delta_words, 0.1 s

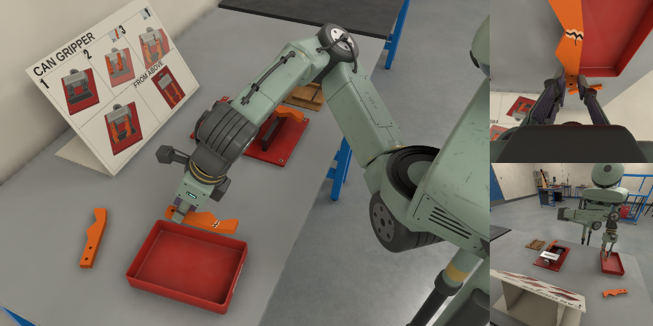R -130 603 475, -40 90 14, -33 0 -95, 21. Base. Camera 712, -1 71 70, 100 2 0

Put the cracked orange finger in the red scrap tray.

R left 20 down 8 near 45 ccw 1 close 10 B500500500
